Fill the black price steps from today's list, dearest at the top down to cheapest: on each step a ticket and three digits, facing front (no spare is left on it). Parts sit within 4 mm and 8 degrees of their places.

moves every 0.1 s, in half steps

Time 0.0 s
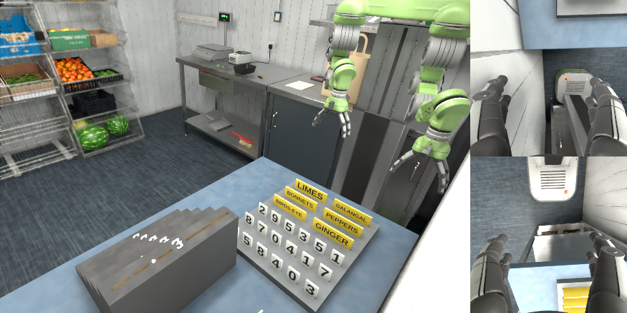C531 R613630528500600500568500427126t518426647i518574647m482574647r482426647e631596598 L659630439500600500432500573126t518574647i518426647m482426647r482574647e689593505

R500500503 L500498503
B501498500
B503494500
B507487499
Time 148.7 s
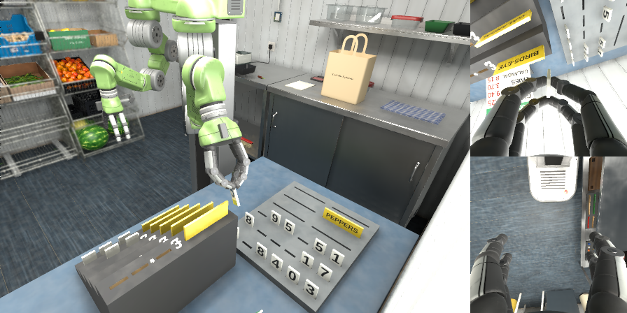C531 R387630503500600500564500423126t518426647i518574647m482574647r482426647e409596572 L503595376530584454592488537000t518508646i518492646m482495645r482505645e477595462

L405462453493522477500
L397476459496522476500
L394488467497522478500
L390498474500524477500e450512483
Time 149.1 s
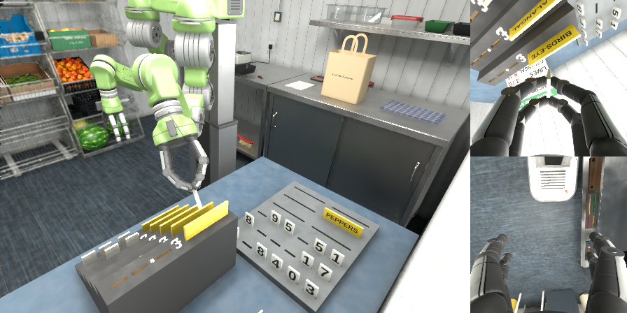C531 R387630503500600500564500423126t518426647i518574647m482574647r482426647e409596572 L481591367536577447593472522000t518508646i518492646m482495645r482505645e467595456

L390508481502524478500
L389516488505524481500
L390524494508526481500
L393532499509528482500
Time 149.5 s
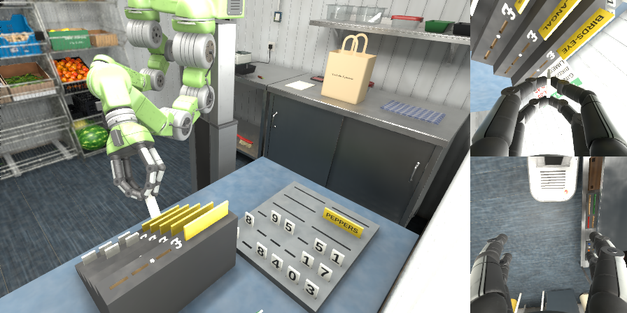C531 R386630503500600500564500423126t518426647i518574647m482574647r482426647e409596572 L457595364537574444590457504000t518508646i518492646m482495645r482505645e457597455

L396540502512528484500
L401546506516528487500
L404554508517530488500
L409562509519532489500
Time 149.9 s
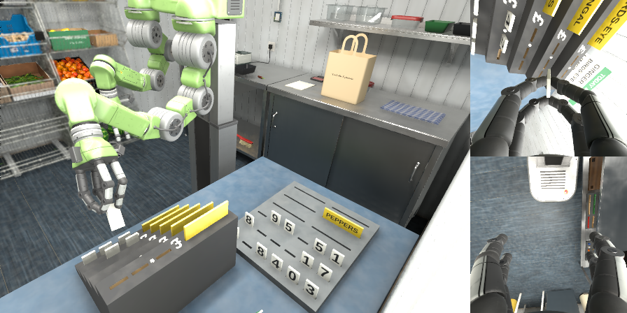C531 R386630503500600500564500423126t518426647i518574647m482574647r482426647e409596572 L436606364533577445584449480000t518508646i518492646m482495645r482505645e449597455

L416572510522534492500
L426578510522534495500
L441586507524534499500
L456586504524534501500
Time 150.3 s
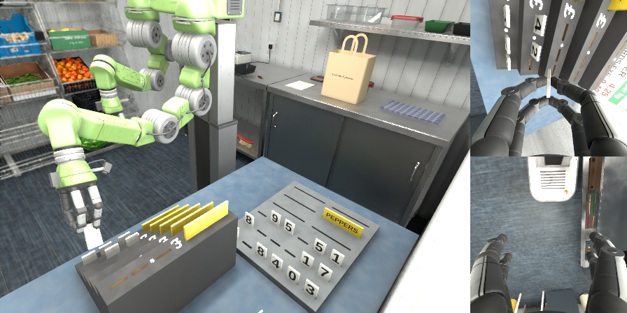C531 R386630503500600500564500423126t518426647i518574647m482574647r482426647e409596572 L421624365524585452573452451000t518508646i518492646m482495645r482505645e446599455

L476576499520528503500
L491560495515520504500
L501546496510514503500
L504536498509510502500
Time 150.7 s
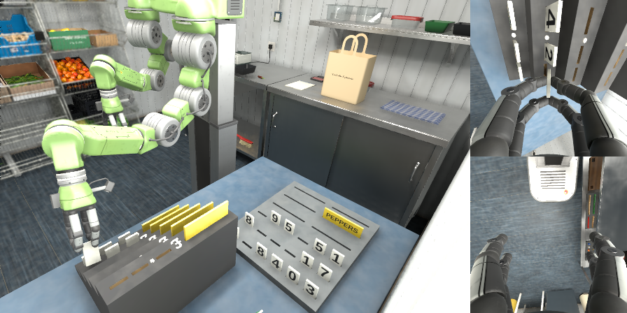C531 R387630503500600500564500423126t518426647i518574647m482574647r482426647e409596572 L418637364516590459566459437000t518508646i518492646m482495645r482505645e447601454

L503520500504506501500i501525486
Li501525486
Li501525486
Li501525486
Li501525486
Li501525486
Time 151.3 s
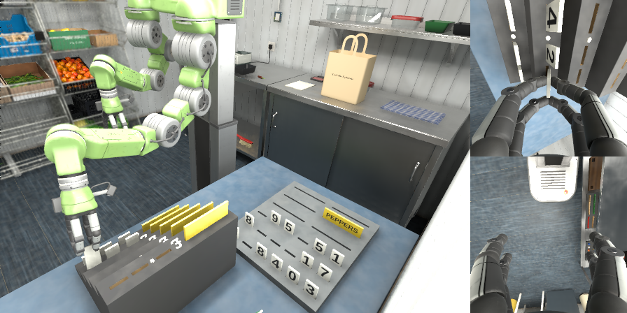C531 R386630503500600500564500423126t518426647i518574647m482574647r482426647e409596572 L419639364515590460565460435000t518508646i518492646m482495645r482505645e447602454

L502500501502502501500i501525486
L503506502503502502500i501525486
L503508505503502502500i501525486
L500506510i502525486
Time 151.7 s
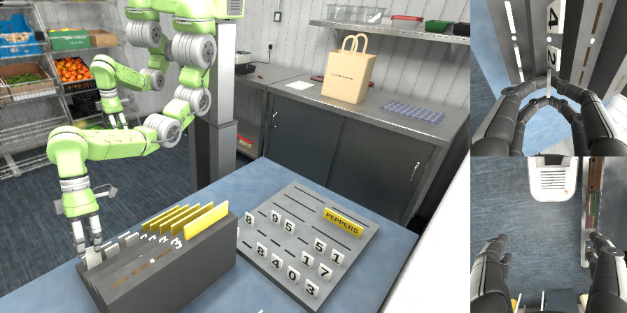C531 R386630503500600500564500423126t518426647i518574647m482574647r482426647e409596572 L419640365514591461565462434000t518508646i518492646m482495645r482505645e448602453

L502500507508500503500i502525486
L507498498521498509500i502525486
L511498486532496515500i502525486
L511502480536496516500i502525486
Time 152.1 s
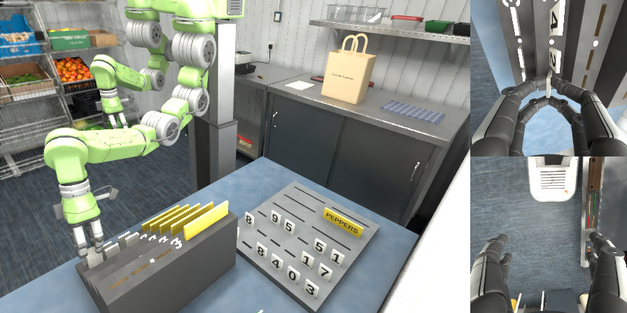C531 R386630504500600500564500423126t518426647i518574647m482574647r482426647e409596572 L420641364507597477568478430000t518508646i518492646m482495645r482505645e448598448

L510508477537496514500i502525486
L510514477537498511500i502525486
L508514483528500510500i502525486
L505506494513500506500i502525486
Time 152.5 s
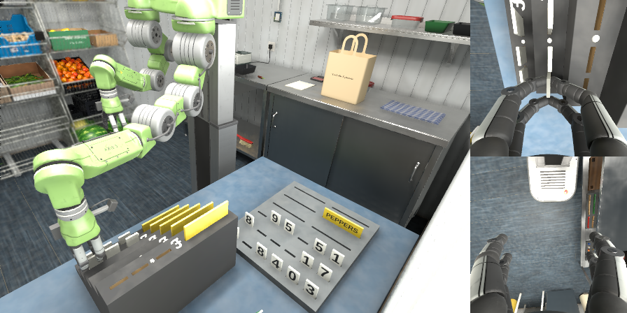C531 R386630503500600500564500423126t518426647i518574647m482574647r482426647e409596572 L421644360500600500570500428000t518507646i518492646m482495645r482505645e448586433

Li502526486
Li502526486
Li502525486
Li502525486
